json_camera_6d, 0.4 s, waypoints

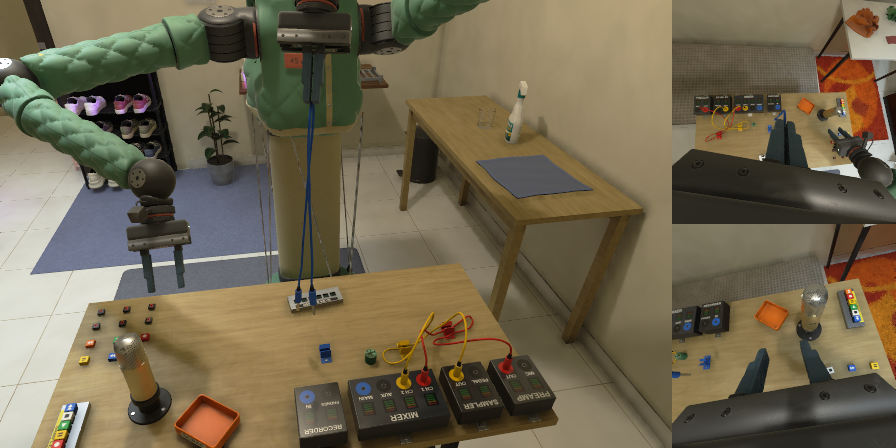R -333 118 879, 15 99 -6, -97 14 -21, 44. L -38 -202 704, -6 100 3, -100 -6 7, 3. Base. Camera 817, 1 -83 -56
{"right": {"position": [-0.333, 0.118, 0.879], "rotation": [0.195, -0.095, -0.976, -0.969, 0.139, -0.207], "gripper": 0.044}, "left": {"position": [-0.038, -0.202, 0.704], "rotation": [-0.068, 0.023, -0.997, -0.996, -0.060, 0.067], "gripper": 0.003}, "base": [0.000, 0.000, 0.000]}

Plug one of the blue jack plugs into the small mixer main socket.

{"right": {"position": [-0.181, 0.119, 0.879], "rotation": [0.370, -0.224, -0.902, -0.863, 0.278, -0.423], "gripper": 0.044}, "left": {"position": [0.037, -0.162, 0.694], "rotation": [0.207, 0.018, -0.978, -0.970, 0.134, -0.203], "gripper": 0.000}, "base": [0.000, 0.000, 0.000]}
